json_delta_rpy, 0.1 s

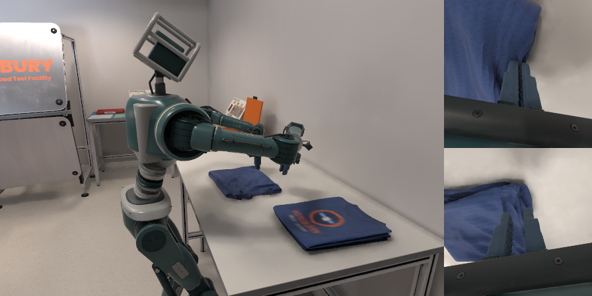R 545 -73 121, 0 30 -95, -4 -95 -30, 15. L 571 191 45, 4 5 -100, 99 -14 3, 2. Base. Camera -201 -1052 581, 39 87 -28, 91 -41 -1

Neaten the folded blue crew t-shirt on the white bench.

{"left": {"position": {"x": 1.6, "y": 0.0, "z": 1.5}, "rotation": {"roll": 0.0, "pitch": -0.2, "yaw": 0.2}, "grip": 0.03}}
